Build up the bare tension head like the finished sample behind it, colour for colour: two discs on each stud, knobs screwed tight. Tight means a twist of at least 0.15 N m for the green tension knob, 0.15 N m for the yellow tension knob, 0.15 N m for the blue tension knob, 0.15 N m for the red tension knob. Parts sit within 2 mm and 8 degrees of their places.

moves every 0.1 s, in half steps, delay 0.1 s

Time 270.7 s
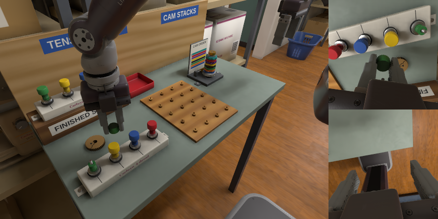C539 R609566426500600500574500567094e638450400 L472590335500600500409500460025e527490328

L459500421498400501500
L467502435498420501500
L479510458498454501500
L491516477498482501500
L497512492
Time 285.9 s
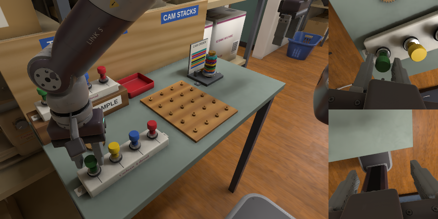C539 R609566426500600500574500567094e638450400 L463598318500600500596500528034e519500317

L503498500500384500500
L503496500498384501500
L503496500499384498500
L503496500500384500500
L503498498500384500500
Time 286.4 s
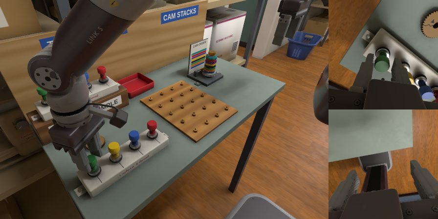C539 R609566426500600500574500567094e638450400 L463598319500600500524500597034e519500317

L503498498500384500500
L503498500500384500500
L503498500500384500500
L503498500500384500500
L503496500498384501500
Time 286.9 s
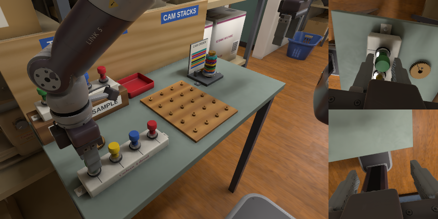C539 R609566426500600500574500567094e638450400 L463598318500600500428500570034e519500317

L503496500498386501500
L503498500500384500500
L502498499500384500500
L502498499500384500500
L504498499498384501500
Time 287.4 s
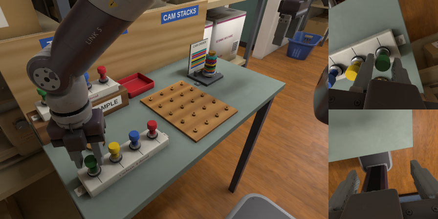C539 R609566426500600500574500567094e638450400 L463598318500600500404500474034e519500317

L504498499498384501500
L503496500500390500500
L503496500500426500500
hold
L503498500498494501500
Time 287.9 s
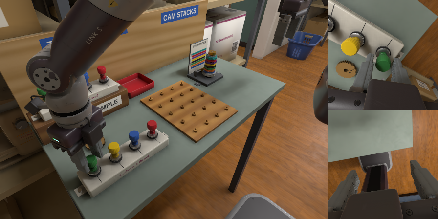C539 R609566426500600500574500567094e638450400 L463598318500600500456500410034e519500317

L503498500500500500486
hold
hold
hold
L503496500501506502494
L503496500501542502500
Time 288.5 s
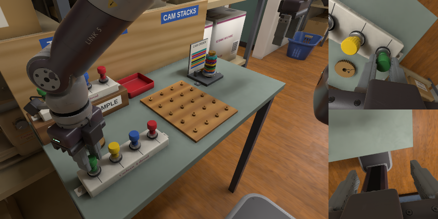C539 R609566425500600500574500567094e638450400 L463598318500600500457500410025e519500317

L503496500500584500500
L503496500500610500500
L503496500500614500500
L503496500500616500500
L503496500500616500500
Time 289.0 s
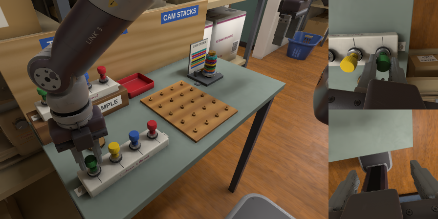C539 R609566425500600500574500567094e638450400 L463598318500600500408500460025e519500317

L503498500502616499500
L503498500502616499500
L503496500502616499500
L503496500500616500500
L501496502500616500500
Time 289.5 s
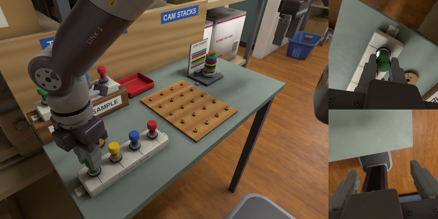C539 R609566425500600500574500567094e638450400 L463598318500600500419500559025e519500317

L501496502500616500500
L501498502500614500500
L501498502502616499500
L501496502502616499500
L501496502500616500500
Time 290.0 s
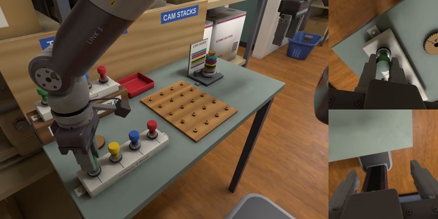C539 R609566425500600500574500567094e638450400 L463598318500600500509500600025e519500317

L501496502501616502500
L501498502503616500500
L501498502503616500500
L502498503500616500500
L502498503500614500500
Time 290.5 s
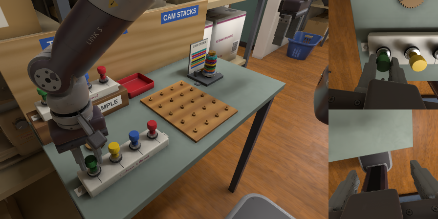C539 R609566425500600500574500567094e638450400 L463598318500600500591500542025e519500317

Re498500501 L502496503500616500500e504506499
L502496503502616499500
L502496503502616499500
L502498503502616499500
L502498503500610500500
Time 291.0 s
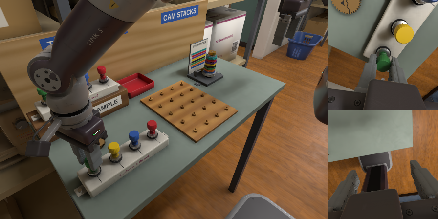C539 R609566425500600500574500567094e638450400 L463598318500600500583500444025e519500317

L504496502500574500500
L504496502500532500500
hold
hold
L503496500500500500500
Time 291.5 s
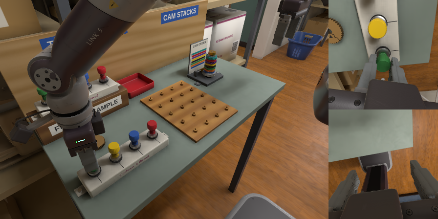C539 R609566425500600500574500567094e638450400 L463598318500600499541500409025e519500317

hold
hold
hold
L503498500500500500500
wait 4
L503498500500500500510
L503498500500500500509
hold
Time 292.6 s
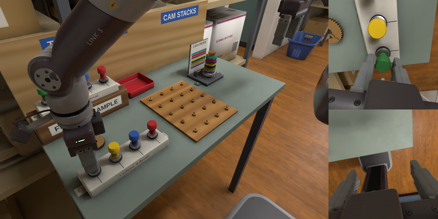C539 R609566426500600500574500567094e638450400 L463598318500600500541500409035e519500317

hold
L504496499500474500500
L503496500501432502500
L503496500501404502500
L503498500500394500500
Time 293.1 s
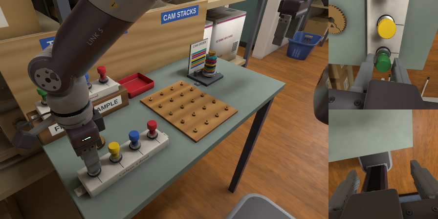C539 R609566425500600500574500567094e638450400 L463598318500600500567500425034e519500317

L503498500500392500500
L503498500500392500500
L503496500500392500500
L503496500500392500500
L503498500500392500500
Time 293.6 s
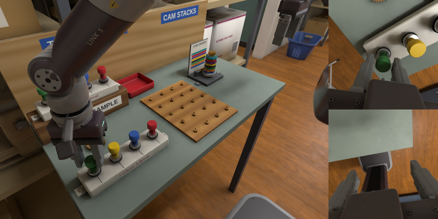C539 R609566426500600500574500567094e638450400 L463598318500600500599500512034e519500317

L503498500500392500500
L503498500500392500500
L503496500500392500500
L504496499500392500500
L504496499500392500500
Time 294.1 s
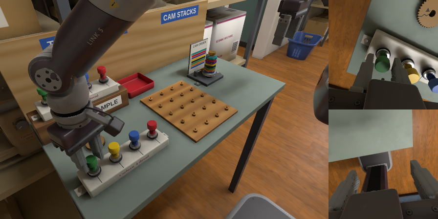C539 R609566426500600500574500567094e638450400 L463598319500600500546500589034e519500317

L503498500500392500500
L503498500500392500500
L503498500500392500500
L502496499500392500500
L502496499500392500500
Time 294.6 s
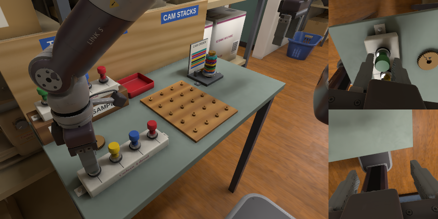C539 R609566426500600500574500567094e638450400 L463598319500600500452500588034e519500317

L503498500500392500500
L503498500500414500500
L503498500500456500500
hold
hold
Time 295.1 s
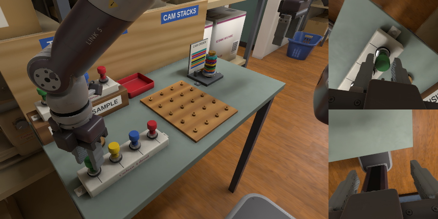C539 R609566426500600500574500567094e638450400 L463598319500600500408500538034e519500317

L504498499500500500486
hold
hold
hold
L503498500500522500490
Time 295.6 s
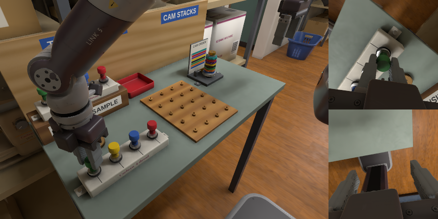C539 R609566426500600500574500567094e638450400 L463598318500600500407500538025e519500317

L503498500501562502490
L502498499501590502490
L502498499500600500500
L500498500500602500500
L501498502500602500500
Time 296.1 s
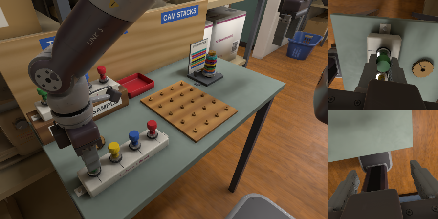C539 R609566426500600500574500567094e638450400 L463598318500600500449500586024e519500317

L501498502500602500500
L501498502500602500500
L501496502500600500500
L501498502500602500500
L501498502500602500500
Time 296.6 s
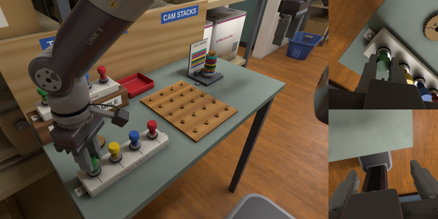C539 R609566425500600500574500567094e638450400 L463598318500600500536500593024e519500317

L501496502502602499500
L501496502502590499500
L501498502502570499500
L502498503501554502500
L502498503502548499500
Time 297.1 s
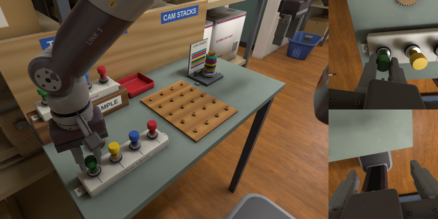C539 R609566425500600500574500567094e638450400 L463598318500600499591500541024e519500317

L502498503502546499500
L502496503500546500500
L502498503500546500500
L502498503502546499500
L502498503502548499500
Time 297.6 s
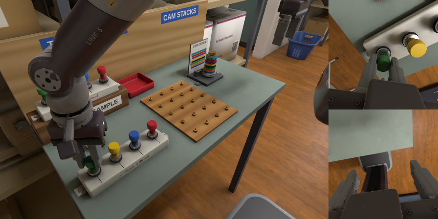C539 R609566425500600500574500567094e638450400 L463598318500600499600500501025e519500317

L503498500500496500500
hold
hold
hold
hold
L502498499500498500510
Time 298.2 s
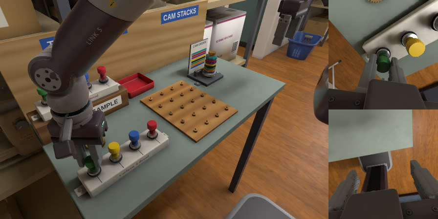C539 R609566426500600500574500567094e638450400 L463598319500600500600500499025e519500317

hold
hold
hold
L504494499
L504480499
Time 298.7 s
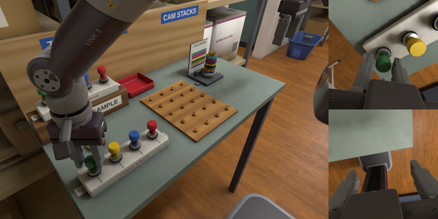C539 R609566425500600500574500567094e638450400 L463598318501600500600499499035e519500317

L503464500500500500515
L504446499
L506432498500502500500
L515426487
L529428472
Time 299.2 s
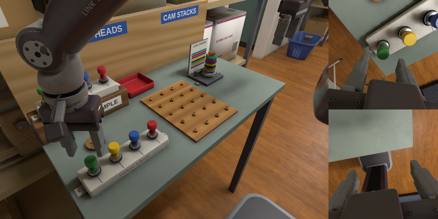C539 R609566425500600500574500567094e638450400 L463586318500600500600500499050e521493317

L533438464
L533452464500500500500
L529468472
L522478479
L513488491
